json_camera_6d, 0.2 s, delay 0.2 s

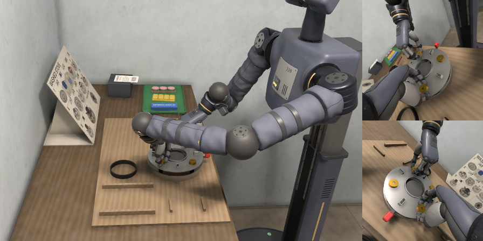R 30 85 1512, -5 88 47, -95 9 -28, 18, tips 15 31 124, 23 63 125, 6 64 125, -10 40 58, -21 40 53. L -67 140 1402, -6 87 48, -43 42 -80, 17, tips 16 -31 124, 23 -62 125, 6 -64 125, -10 -41 59, -21 -40 53. Base. Camera 1732, 5 -87 -48
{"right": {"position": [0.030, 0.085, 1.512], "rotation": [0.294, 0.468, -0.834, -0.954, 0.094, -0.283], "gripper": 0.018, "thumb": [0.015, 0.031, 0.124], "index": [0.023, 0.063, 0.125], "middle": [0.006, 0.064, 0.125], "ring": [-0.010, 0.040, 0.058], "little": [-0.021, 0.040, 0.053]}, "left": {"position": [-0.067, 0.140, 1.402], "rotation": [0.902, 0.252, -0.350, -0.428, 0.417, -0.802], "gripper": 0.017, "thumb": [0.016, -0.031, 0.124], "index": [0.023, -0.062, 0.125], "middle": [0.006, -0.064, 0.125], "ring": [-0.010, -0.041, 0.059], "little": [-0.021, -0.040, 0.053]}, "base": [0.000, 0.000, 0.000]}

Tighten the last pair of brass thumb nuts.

{"right": {"position": [0.031, 0.084, 1.512], "rotation": [0.406, 0.465, -0.786, -0.912, 0.153, -0.381], "gripper": 0.020, "thumb": [0.015, 0.029, 0.124], "index": [0.024, 0.064, 0.125], "middle": [0.007, 0.066, 0.125], "ring": [-0.009, 0.039, 0.059], "little": [-0.021, 0.040, 0.053]}, "left": {"position": [-0.067, 0.139, 1.402], "rotation": [0.944, 0.199, -0.263, -0.326, 0.444, -0.835], "gripper": 0.020, "thumb": [0.017, -0.029, 0.124], "index": [0.023, -0.063, 0.125], "middle": [0.006, -0.065, 0.125], "ring": [-0.009, -0.040, 0.059], "little": [-0.021, -0.040, 0.053]}, "base": [0.000, 0.000, 0.000]}
